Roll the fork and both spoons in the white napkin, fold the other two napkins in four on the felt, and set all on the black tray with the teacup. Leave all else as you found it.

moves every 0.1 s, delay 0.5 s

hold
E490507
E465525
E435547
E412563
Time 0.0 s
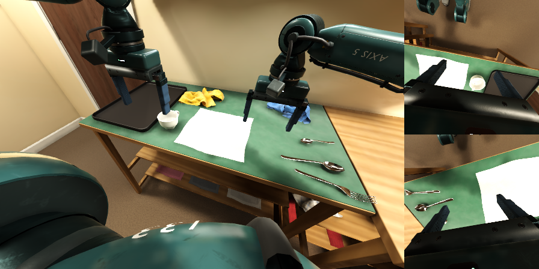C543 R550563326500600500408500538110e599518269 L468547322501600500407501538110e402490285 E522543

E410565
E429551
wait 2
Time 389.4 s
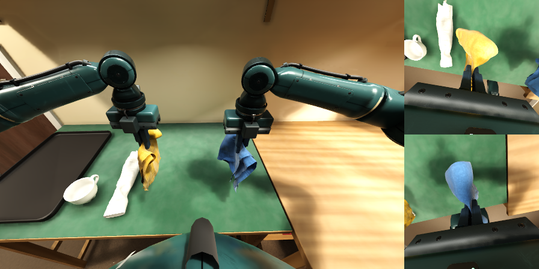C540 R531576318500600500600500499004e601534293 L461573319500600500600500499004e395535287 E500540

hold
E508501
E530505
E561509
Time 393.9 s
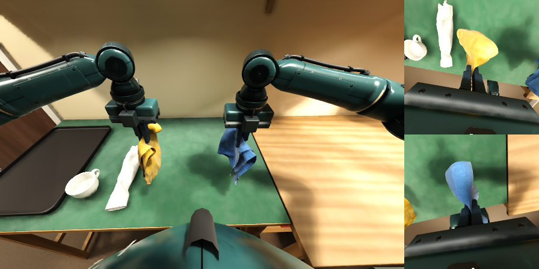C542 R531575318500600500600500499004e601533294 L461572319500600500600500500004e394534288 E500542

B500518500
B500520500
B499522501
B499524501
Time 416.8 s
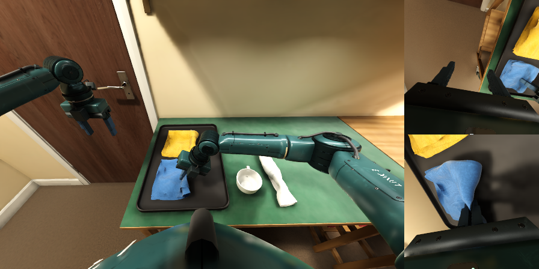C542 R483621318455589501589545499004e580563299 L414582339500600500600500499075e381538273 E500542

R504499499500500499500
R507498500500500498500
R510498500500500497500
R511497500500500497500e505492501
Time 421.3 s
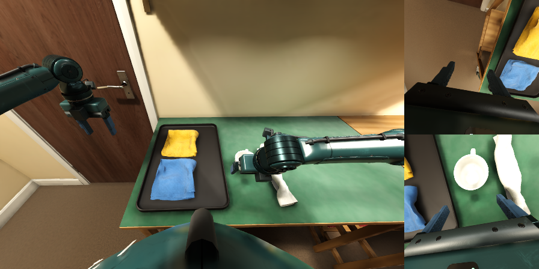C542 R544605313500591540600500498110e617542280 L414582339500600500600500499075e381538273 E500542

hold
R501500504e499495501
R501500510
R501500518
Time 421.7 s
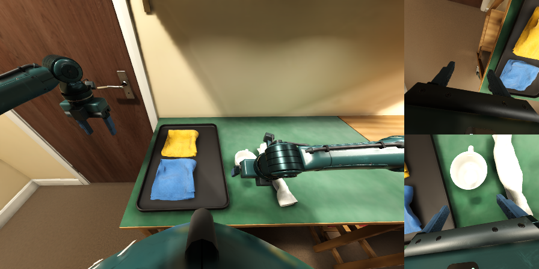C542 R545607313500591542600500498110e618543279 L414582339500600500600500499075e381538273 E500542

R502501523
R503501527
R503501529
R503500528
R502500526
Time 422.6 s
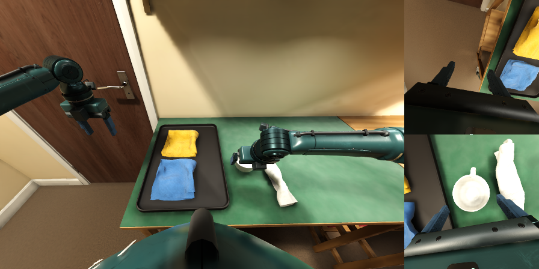C542 R547608330500591542600500498110e616542282 L414582339500600500600500498075e381538273 E500542

hold
hold
R500503500
R500506500
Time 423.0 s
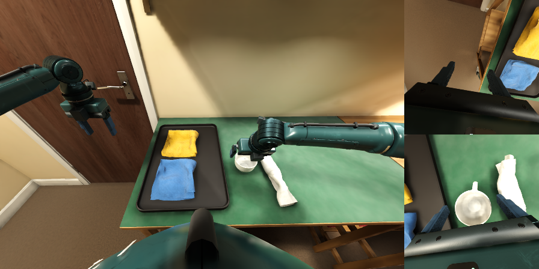C542 R547608336500591542600500499110e614542283 L414582339500600500600500499075e381538273 E500542

R499509500
R499512500
R500513499
R500513499
R500510500
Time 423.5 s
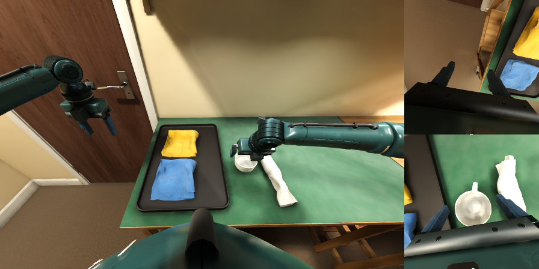C542 R548609336500591542600500498110e614542283 L414582339500600500600500499075e381538273 E500542

R500507500
hold
R500501500
hold
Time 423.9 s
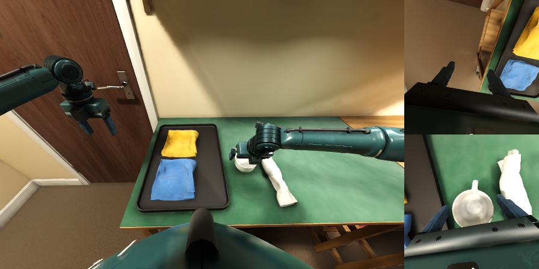C542 R547614336500591542600500498110e614545284 L414582339500600500600500499075e381538273 E500542

hold
R500500500500500500494
hold
R500500500500500500494
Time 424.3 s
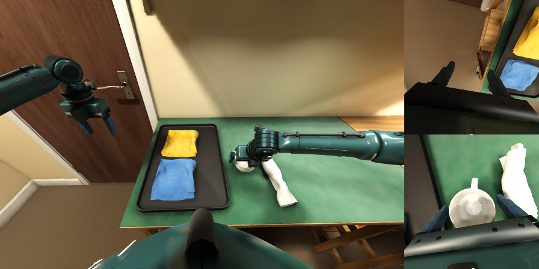C542 R547616336500591542600500498110e613546284 L414582339500600500600500499075e381538273 E500542

hold
R500500500500500500494
hold
R500500500500500500494
hold
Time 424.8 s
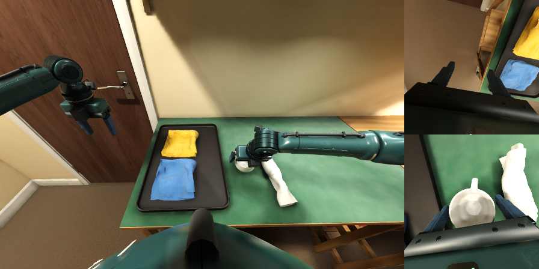C542 R547616336500591542600500498099e613546284 L414582339500600500600500499075e381538273 E500542

R500500500500500500494
hold
R500500500500500500494
hold
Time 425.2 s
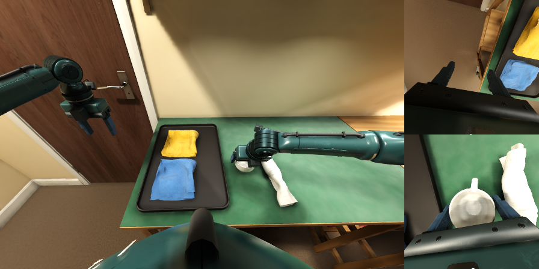C542 R547616336500591542600500498088e613546284 L414582339500600500600500499075e381538273 E500542

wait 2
R500496500
R500493501
R500487502
R499484502
R499482502
R499482503
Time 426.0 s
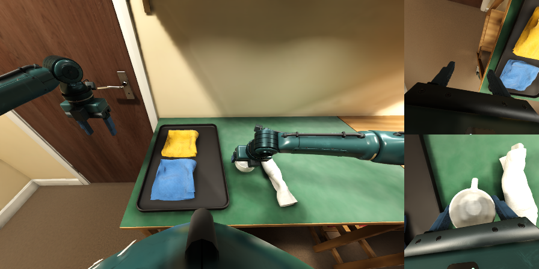C542 R547616336500591542600500498087e613546284 L414582339500600500600500499075e381538273 E500542

R498486503
R498490504
R496493506
R494496509
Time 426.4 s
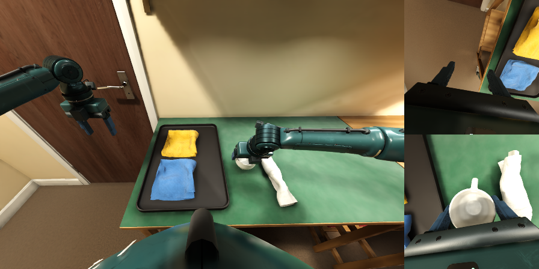C542 R547611336500591542600500499087e614543284 L414582339500600500600500499075e381538273 E500542

R490498514e488495511
R486499518e484495514
R483498522e481500515
R481499524e478502516
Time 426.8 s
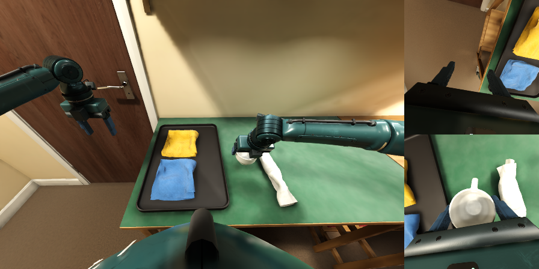C542 R546605338500591542600500498087e613541285 L414582339500600500600500499075e381538273 E500542

R478499527
R477499529
R475498531
R475498532
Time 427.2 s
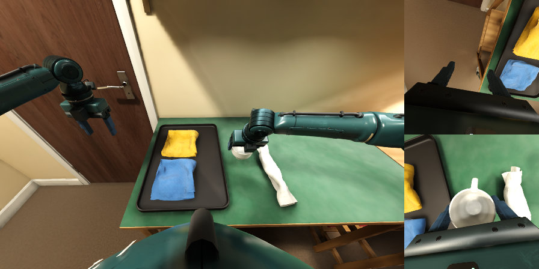C542 R541604345500591542600500498087e606540290 L414582339500600500600500499075e381538273 E500542

R475499531
R477499530
R478499528
R479499526
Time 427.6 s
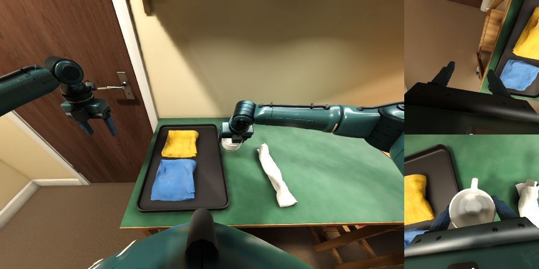C542 R530604359500591542600500498087e594541298 L414583339500600500600500499075e381538272 E500542

R482499524
R485499520
R488499516
R491500512
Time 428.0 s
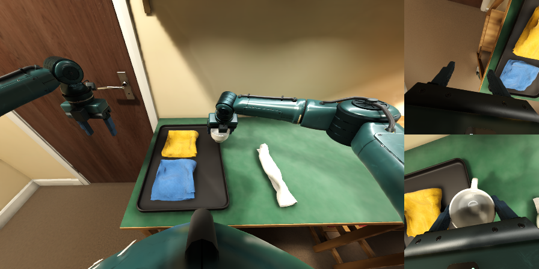C542 R521604371500591542600500498087e578543304 L414583339500600500600500499075e381538272 E500542

R495502509
R497505506
R498509505
R498512504
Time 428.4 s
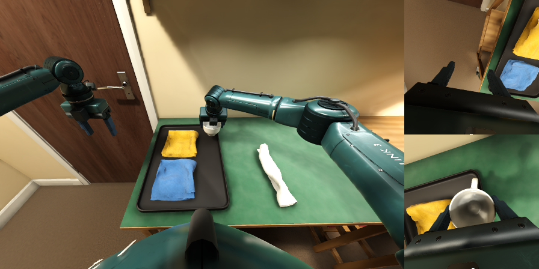C542 R513604381500591542600501498087e565545306 L414583339500600500600500499075e381538272 E500542

R498513503
R498512503
R499510502
R500507501
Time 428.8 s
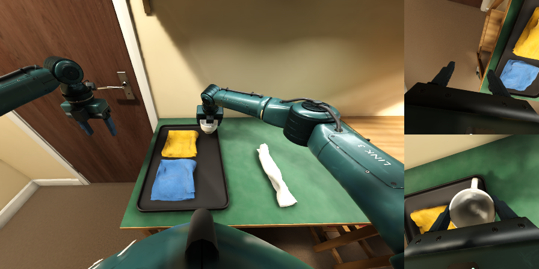C542 R511606385500591542600501498087e560547306 L414583339500600500600500498075e381538273 E500542

hold
R500501500
hold
hold
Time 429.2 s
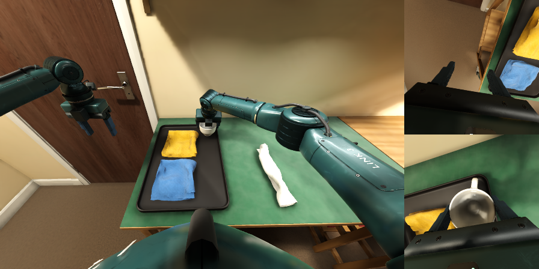C542 R511611386500591542600500498087e557550305 L414583339500600500600500499075e381538273 E500542

R500500500
R500501500
R499503500
R499504500
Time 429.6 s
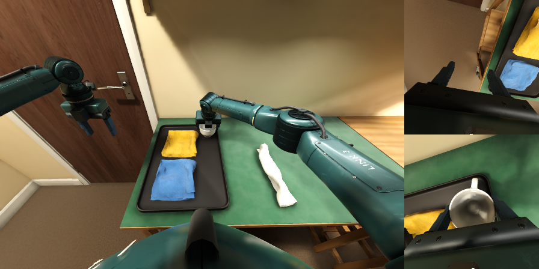C542 R510613386500591542600501498087e557551305 L414583339500600500600500499075e381538272 E500542

R499504500
R500504500
R500503500
R500503500
hold
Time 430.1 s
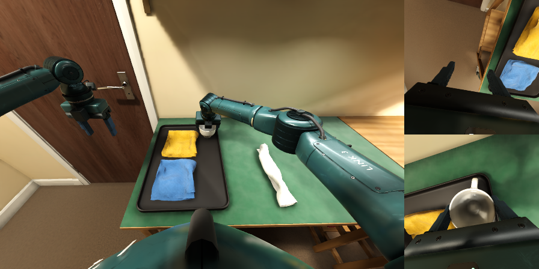C542 R510614386500591542600501498087e556551305 L414583339500600500600500499075e381538272 E500542

hold
R500502500
R500502500500500499523
R501501500
hold
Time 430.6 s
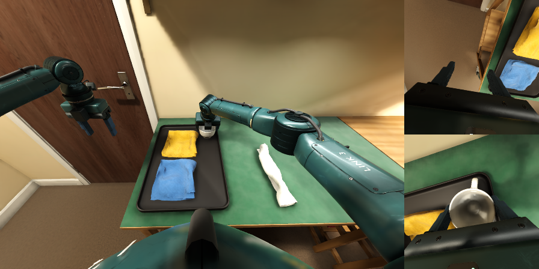C542 R510615387500591542600501498087e555552305 L414583339500600500600500499075e381538273 E500542

R500498500
R500497499
R500494499
R501489498
R500483496e509487502
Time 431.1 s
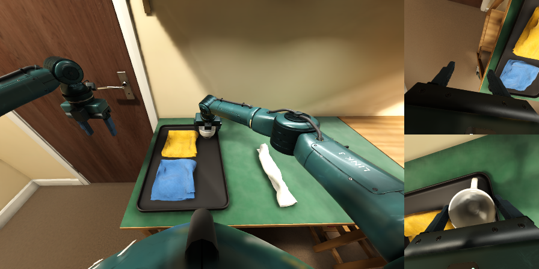C542 R510615386501591542600500498109e555552305 L414583339500600500600500499075e381538272 E500542

R500479495
R500478494
R501478494
R500483496
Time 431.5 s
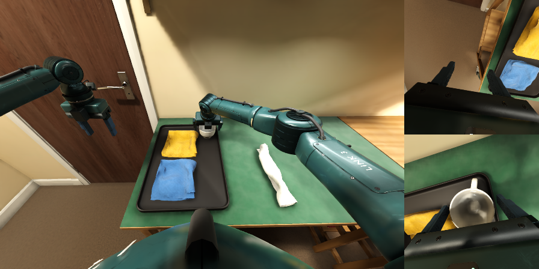C542 R510613386501591542600500498110e557551305 L414583339500600500600500499075e381538273 E500542

R500488498
hold
R500498499
hold
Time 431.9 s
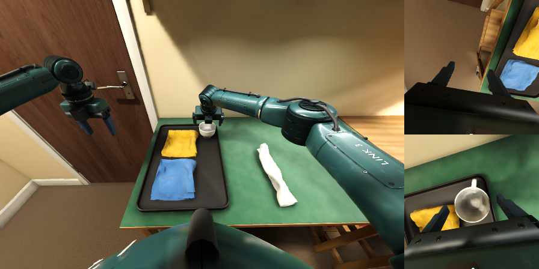C542 R510603383501591543600500498110e561544306 L414582339500600500600500499075e381538273 E500542

hold
R501500496499500500500 L503501501
R502499491498500500493 L508501502
R504498483497500500500 L515502504
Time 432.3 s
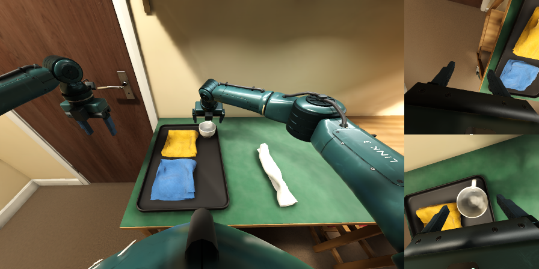C542 R510599383501591542600500498110e562542306 L414582339500600500600500499075e381538273 E500542

R507497475495500500500 L521503506
R508496468493500501500 L527504508
R509496463492500501494e525491497 L532504508
R511496459492500500500 L536505509e516498519
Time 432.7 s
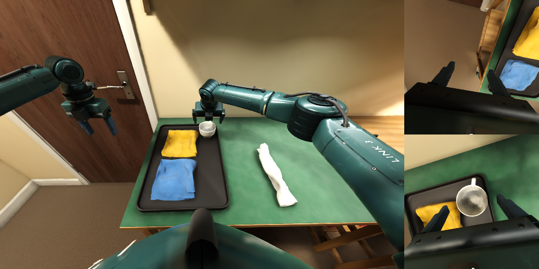C542 R511599381501591541600500499106e564542306 L415582340500600500600500499075e381538274 E500542

R512495455491500499500 L538505510
R512495452490500500500 L540505511
R512495451490500500493 L541506511500500499500
R512494452490500500500 L540505511
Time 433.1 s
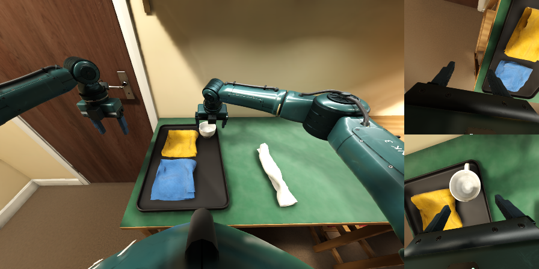C542 R514598367500594533600501499097e574539305 L427584343500600500600500499075e387539280 E500542

R512494454490500500500 L539505511
R511495457491500500500 L537505510501500500500
R510496460492500500500 L533505509
R508496465492500500500 L528504508
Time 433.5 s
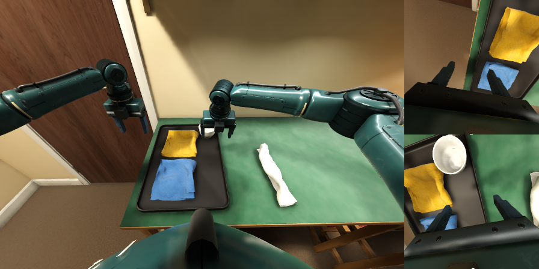C542 R519596347500598520600500499090e586537302 L444587347501600500600499499075e397540290 E500542

R507497472493500500494e509497495 L524503506500500499505
R505498480495500500500 L517502505
R503498487497500500494 L510501503
R501500494499500500496 L505501501
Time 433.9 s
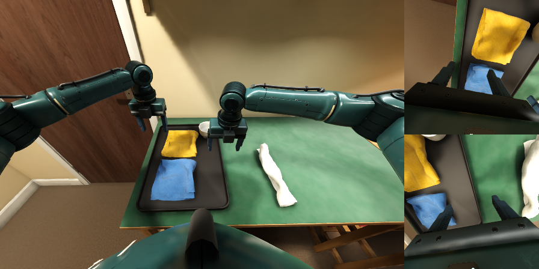C542 R524593326500600506600500499090e594537298 L462589352501600500600499499075e408541297 E500542

hold
R500500500
hold
hold
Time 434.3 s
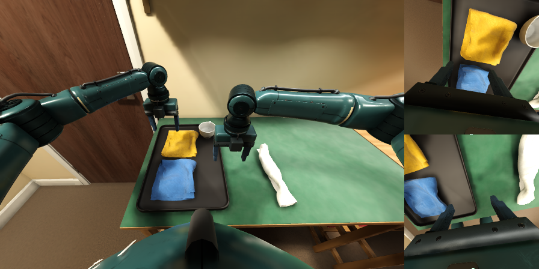C542 R526593318500600500600500499082e598537296 L469590353502600500600498499080e415542300 E500542

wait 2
B500496500
B500491500
B500486500
B500482499
B500478499
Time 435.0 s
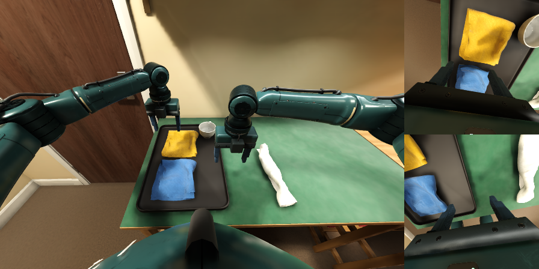C542 R526593318500600500600500499080e598537296 L469590353502600500600498499080e415542301 E500542

B500474500
B500471500
B501468499
B501467499
